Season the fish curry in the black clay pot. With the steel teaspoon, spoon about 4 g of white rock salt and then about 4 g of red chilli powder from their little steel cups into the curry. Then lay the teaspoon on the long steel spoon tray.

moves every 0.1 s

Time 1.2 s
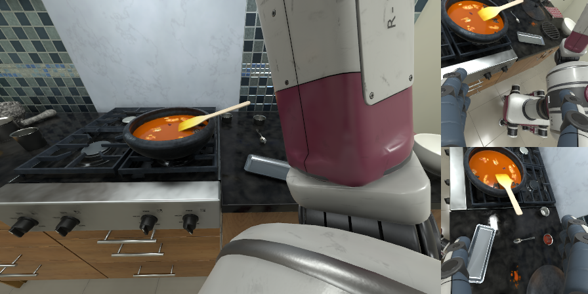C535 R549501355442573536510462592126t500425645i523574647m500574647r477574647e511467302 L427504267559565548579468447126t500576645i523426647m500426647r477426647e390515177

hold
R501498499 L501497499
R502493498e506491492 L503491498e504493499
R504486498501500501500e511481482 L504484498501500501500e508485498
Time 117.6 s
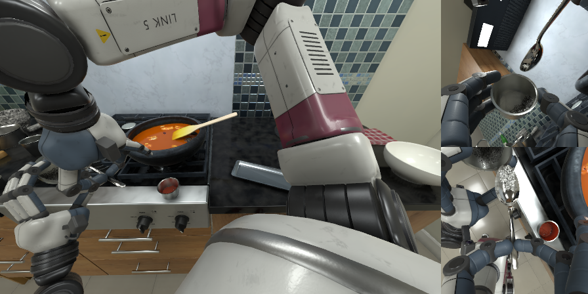C535 R444555306477595520539490591000t500489629i523587641m500507632r477587640e521486339 L414555309475437573537563568057t500538645i523472646m500463647r477468647e392580198

R500490524501500501500 L500496500496500489500
R500490525 L498495500494500486500
R499489525 L497494501494500484500
R499490522500500501500 L498494501494499482500e502502503
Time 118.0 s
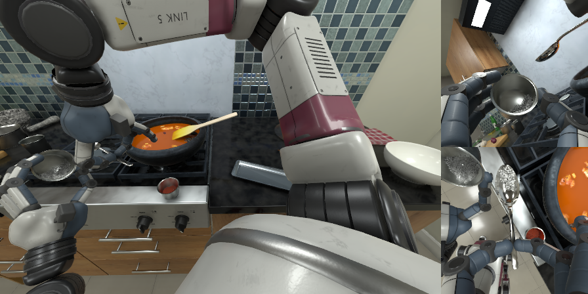C535 R443550317476595520539490591000t500489629i523587641m500507632r477587640e526489343 L413553310462450578551559563057t500538645i523472646m500463647r477468647e391580198

R499492518501500501500 L499495501493500482500e502501504
R500495513 L499495501493500483500e500498505
R500497508 L497494500493500483500e499495507
R500498504 L497494501493500482500
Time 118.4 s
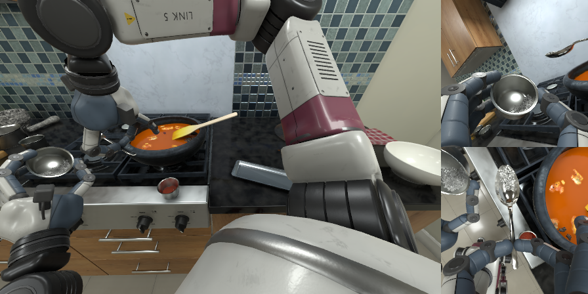C535 R443548322476595521539490591000t500489629i523587641m500507632r477587640e529490345 L412551310451470582565550557057t500538645i523472646m500463647r477468647e392579200

L498494501493500482500
L498494501493500482500
L497494501493500482500
R500500500500500501500 L497494501493499483500
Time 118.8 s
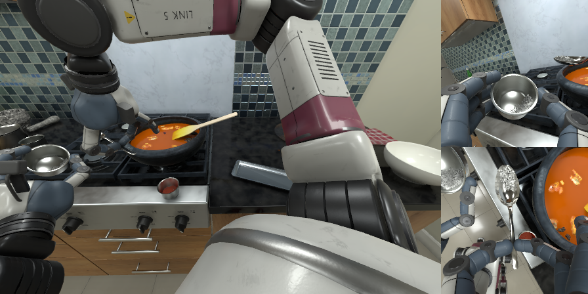C535 R443548322476595521539490591000t500489629i523587641m500507632r477587640e529490345 L411549311446492584577536553057t500538645i523472646m500463647r477468647e391575204

L497494501493500483500e501492511
R500500500 L497494501493500483500e501492510
L496495501493500483500e501491510
L497495501494500484500
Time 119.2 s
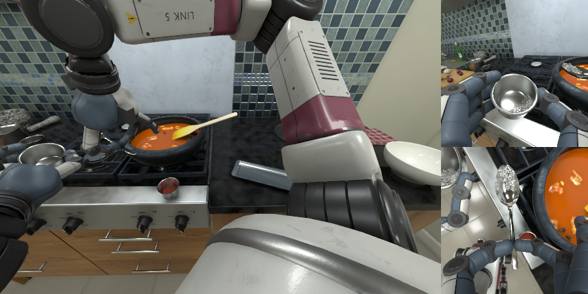C535 R443548322475594521540490591000t500489629i523587641m500507632r477587640e529490345 L410547311447514584584521550057t500538645i523472646m500463647r477468647e391572208

L498495501494500487500
L498496501496500491500
L499498501498500494500
hold
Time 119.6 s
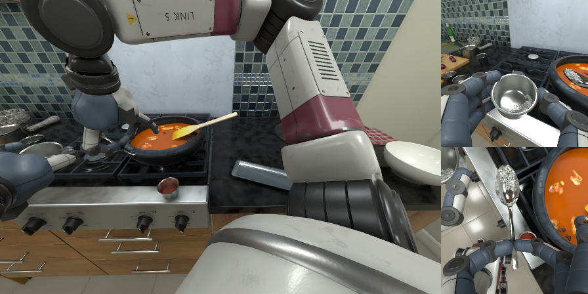C535 R443548322475594521540490591000t500489629i523587641m500507632r477587640e529490345 L409546312450525583586512549057t500538645i523472646m500463647r477468647e391569210

hold
hold
hold
hold
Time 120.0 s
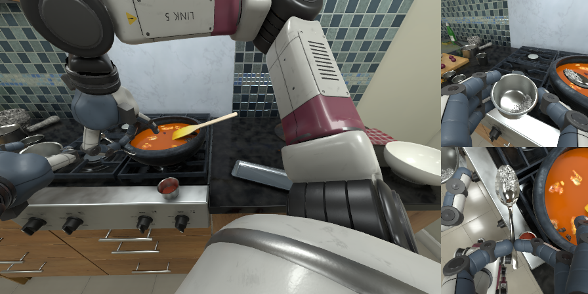C535 R443548322475594521540490591000t500489629i523587641m500507632r477587640e529490345 L409546312450525583586512549057t500538645i523472646m500463647r477468647e391569211

R501500506500499500500
R502501513501497501500
R504502524501494501500 L500500500
R506502534502491502500
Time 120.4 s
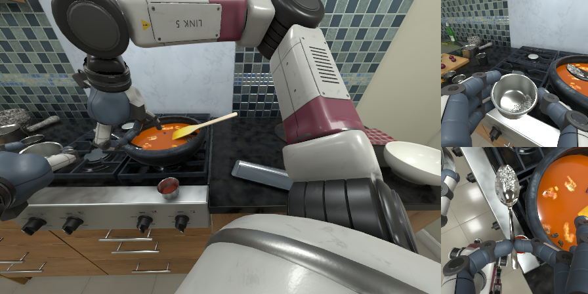C535 R444549329473594521534489594000t500489629i523587641m500507632r477587640e533493347 L409546311450524583586512549057t500538645i523472646m500463647r477468647e391569211

R507502541502489502500
R508502545502489502500
R508503545502489501500
R507504544502488500500
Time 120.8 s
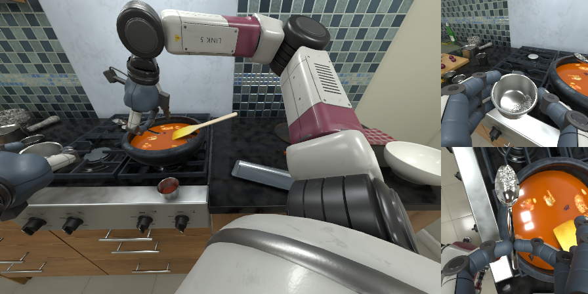C535 R447550348467593518518488598000t500489629i523587641m500507632r477587640e543503354 L409546311450525583586512549057t500538645i523472646m500463647r477468647e391569210

R507505543502488498500
R507505543501489496500
R506505542501489495500
R506506541501489494500
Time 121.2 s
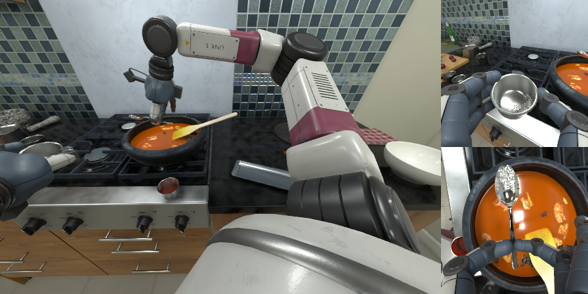C535 R450552366470595513500486599000t500489629i523587641m500507632r477587640e546509356 L409546311450525583586512549057t500538645i523472646m500463647r477468647e391569210

R505505537502489493500 L501503501499501499500
R504504533504490493500 L503507502499503499500
R501501523507490492500 L505513504498507498500
R499499514510490491500 L507518506498510497500e500512490
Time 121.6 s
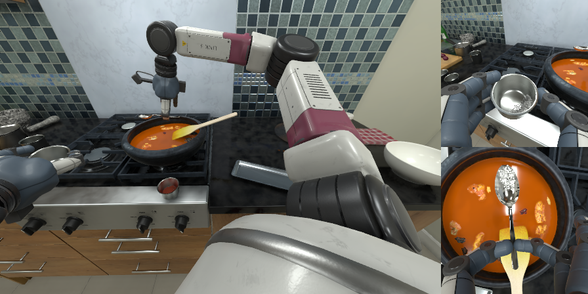C535 R452553378479597515483481597000t500489629i523587641m500507632r477587640e542510357 L411550313456527586590512542057t500538645i523472646m500463647r477468647e391570209

R496496507513490491500 L508523507497511496500e501514489
R496495505514490490500 L509525508497512496500e500512488
R496495503514490490500 L510525508497513495500e500510487
R496496503514490490500 L510525508497513495500e500509488
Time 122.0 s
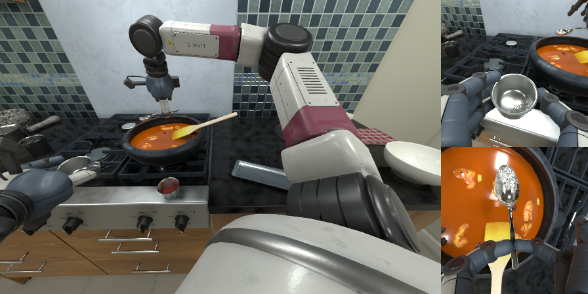C535 R450551381489594532465466587000t500489629i523587641m500507632r477587640e536505355 L415561317474534590596507525057t500538645i523472646m500463647r477468647e391575204

R496496503515490491500 L510525508497513496500e500508489
R496496503515490491500 L510525509497513496500e500506491
R496496502514490491500 L509526509497512496500e501506493
R496495502514490491500 L508525509497510496500e501505496
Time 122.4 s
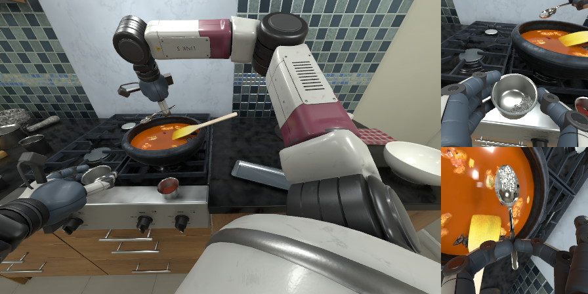C535 R449550383495586550447455572000t500489629i523587641m500507632r477587640e532502353 L420572321492539592600502507057t500538645i523472646m500463647r477468647e391578201

R496495502515490492500 L506524510498508497500e502506499
R496495501515490493500 L503523511499505499500e504508502
R496496500515489494500 L501522510e506510503
R496495499515489495500 L501520509e506510504
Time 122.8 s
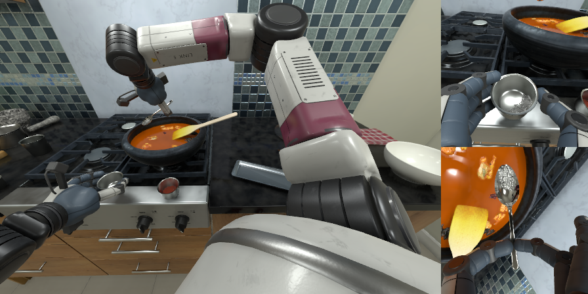C535 R447547383494573568433447551000t500489629i523587641m500507632r477587640e530499351 L421582325499540592600500501057t500538645i523472646m500463647r477468647e393581201

R497494499515489495500 L500517506500500500500e505508502
R496494498515489496500 L500514504e504507500
R496494498515489497500 L500511502e503506500
R497494497516489497500 L500510501e503506499
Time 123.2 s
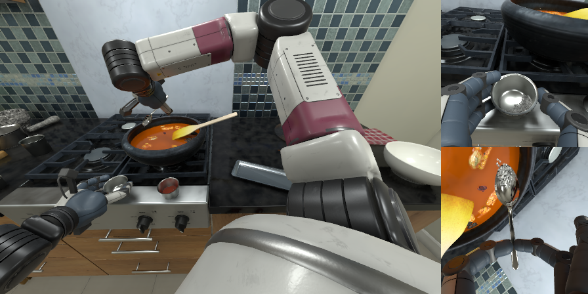C535 R445544383485557581423442527000t500489629i523587641m500507632r477587640e530497350 L421588327499540592600500501057t500538645i523472646m500463647r477468647e395585201

R497494497516490497500 L500508501
R497494496516490498500 L500505501
R497494495517491498500
R498494495517492498500e500500500
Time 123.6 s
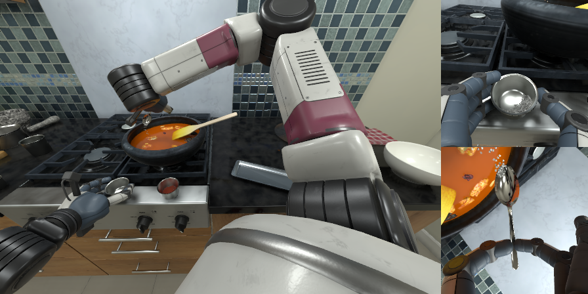C535 R443541381475536590419441501000t500489629i523587641m500507632r477587640e531495349 L421590327499540592600500501057t500538645i523472646m500463647r477468647e395586201

R498494494517492498500
R499495493518493499500
R500494492519494500500
R499494491519495500500
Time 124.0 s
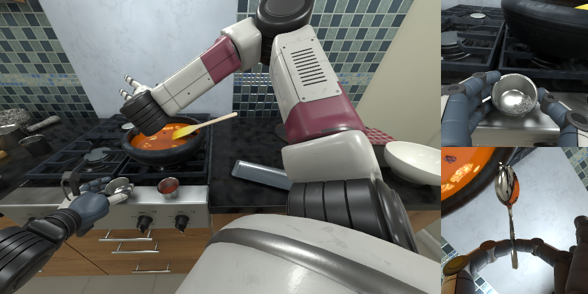C535 R443538378466512593419445477000t500489629i523587641m500506632r477587640e530495348 L421589327499540592600500501057t500538645i523472646m500463647r477468647e396586201

R499495493518495500500
R500496494516496500500
R501497495511497500500
R500497496507498500500
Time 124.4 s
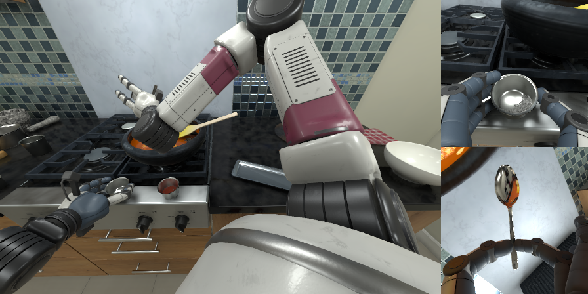C535 R443536376460493592421451462000t500489629i523587641m500507632r477587640e526494347 L421589327499540592600500501057t500538645i523472646m500463647r477468647e396586201

hold
hold
hold
hold
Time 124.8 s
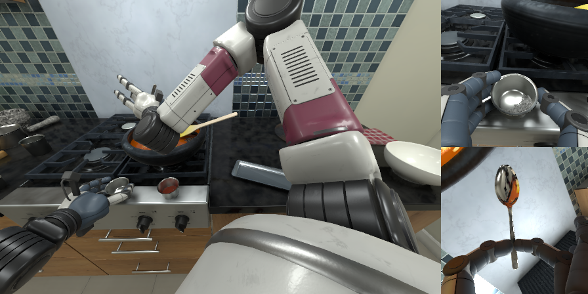C535 R443535375460492591421452461000t500489629i523587641m500507632r477587640e526494347 L421589327499540592600500501057t500538645i523472646m500463647r477468647e396586201

hold
hold
hold
hold
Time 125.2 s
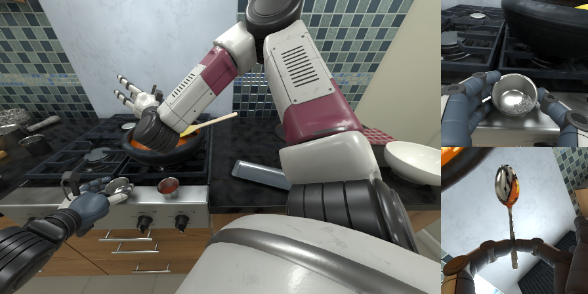C535 R443535375460492591421452461000t500489629i523587641m500506632r477587640e526494347 L421589327499540592600500501057t500538645i523472646m500463647r477468647e396586201

hold
hold
hold
hold
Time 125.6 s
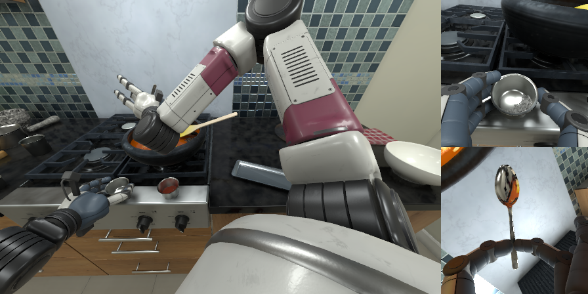C535 R443535375460492591421452461000t500489629i523587641m500507632r477587640e526494347 L421589327499540592600500501057t500538645i523472646m500463647r477468647e396586201

hold
hold
hold
hold
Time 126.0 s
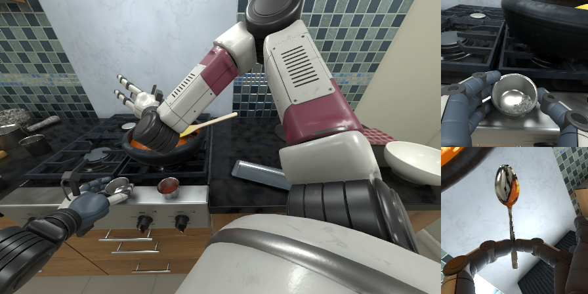C535 R443535375460492591421452461000t500489629i523587641m500506632r477587640e526494347 L421589327499540592600500501057t500538645i523472646m500463647r477468647e396586201

hold
hold
hold
hold
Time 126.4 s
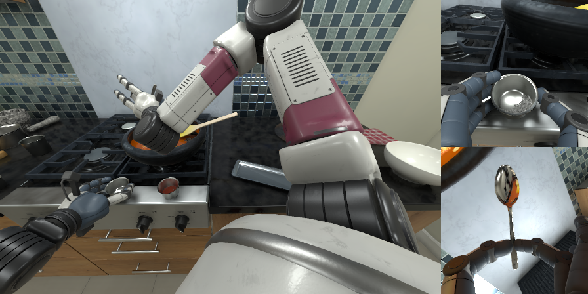C535 R443535375460492591421452461000t500489629i523587641m500506632r477587640e526494347 L421589327499540592600500501057t500538645i523472646m500463647r477468647e396586201

hold
hold
hold
hold
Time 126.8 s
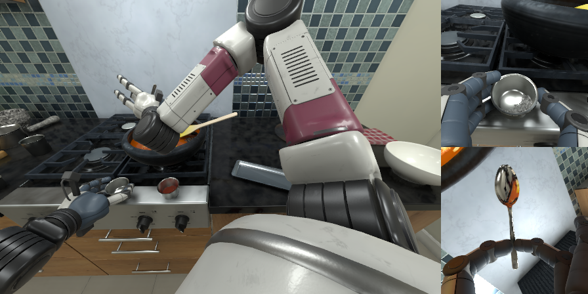C535 R443535375460492591421452461000t500489629i523587641m500507632r477587640e526494347 L421589327499540592600500501057t500538645i523472646m500463647r477468647e396586201

hold
hold
hold
hold
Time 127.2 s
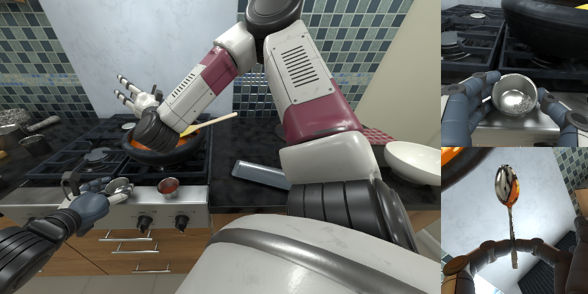C535 R443535375460492591421452461000t500489629i523587641m500506632r477587640e526494347 L421589327499540592600500501057t500538645i523472646m500463647r477468647e396586201

hold
hold
hold
hold
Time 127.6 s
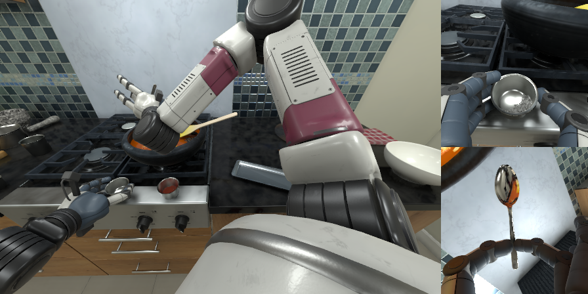C535 R443535375460492591421452461000t500489629i523587641m500507632r477587640e526494347 L421589327499540592600500501057t500538645i523472646m500463647r477468647e396586201

hold
hold
hold
hold
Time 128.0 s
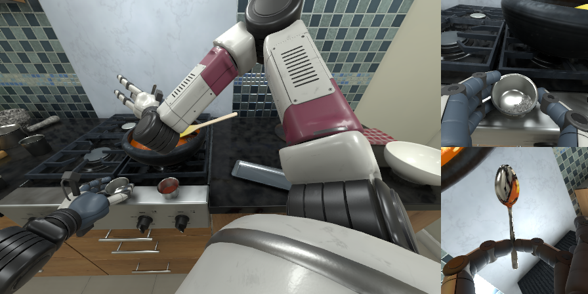C535 R443535375460492591421452461000t500489629i523587641m500507632r477587640e526494347 L421589327499540592600500501057t500538645i523472646m500463647r477468647e396586201

hold
hold
hold
hold
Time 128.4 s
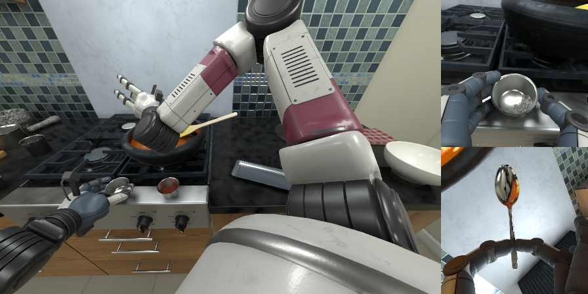C535 R443535375460492591421452461000t500489629i523587641m500507632r477587640e526494347 L421589327499540592600500501057t500538645i523472646m500463647r477468647e396586201

hold
hold
hold
hold
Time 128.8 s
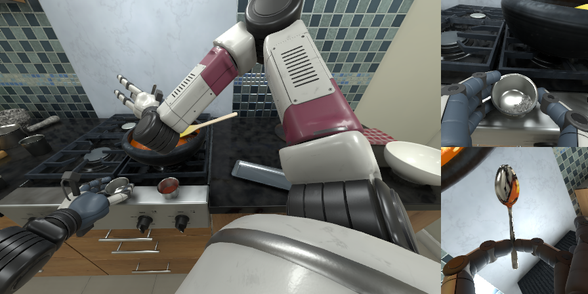C535 R443535375460492591421452461000t500489629i523587641m500507632r477587640e526494347 L421589327499540592600500501057t500538645i523472646m500463647r477468647e396586201

hold
hold
hold
hold
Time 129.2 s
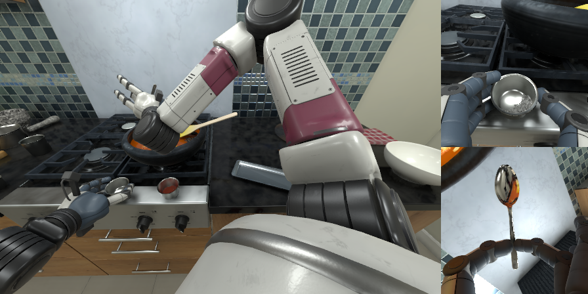C535 R443535375460492591421452461000t500489629i523587641m500506632r477587640e526494347 L421589327499540592600500501057t500538645i523472646m500463647r477468647e396586201

hold
hold
hold
hold
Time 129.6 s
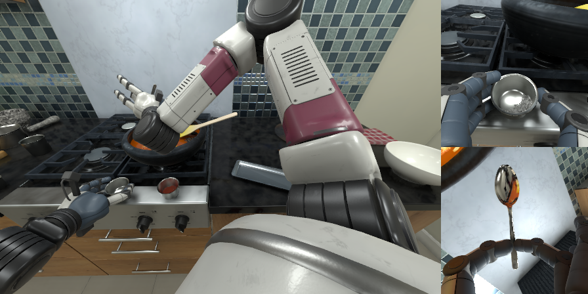C535 R443535375460492591421452461000t500489629i523587641m500507632r477587640e526494347 L421589327499540592600500501057t500538645i523472646m500463647r477468647e396586201

hold
hold
hold
hold
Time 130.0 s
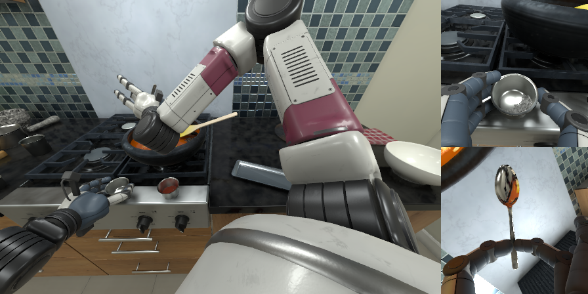C535 R443535375460492591421452461000t500489629i523587641m500506632r477587640e526494347 L421589327499540592600500501057t500538645i523472646m500463647r477468647e396586201

hold
hold
hold
hold
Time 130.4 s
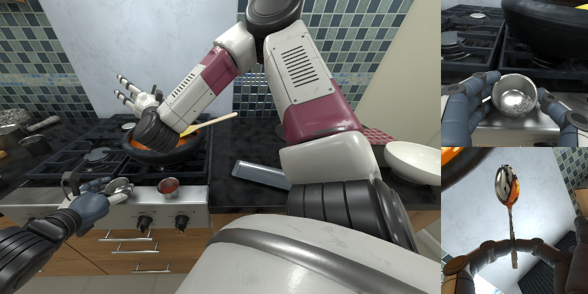C535 R443535375460492591421452461000t500489629i523587641m500507632r477587640e526494347 L421589327499540592600500501057t500538645i523472646m500463647r477468647e396586201

hold
hold
hold
hold
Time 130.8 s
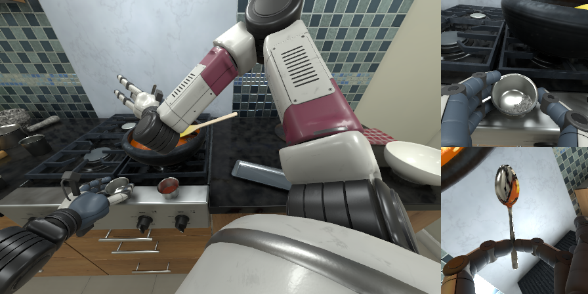C535 R443535375460492591421452461000t500489629i523587641m500507632r477587640e526494347 L421589327499540592600500501057t500538645i523472646m500463647r477468647e396586201

hold
hold
hold
hold
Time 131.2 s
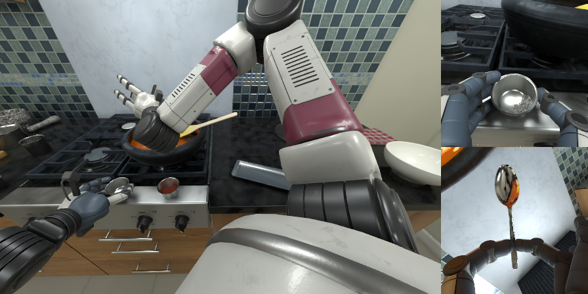C535 R443535375460492591421452461000t500489629i523587641m500506632r477587640e526494347 L421589327499540592600500501057t500538645i523472646m500463647r477468647e396586201

hold
hold
hold
hold
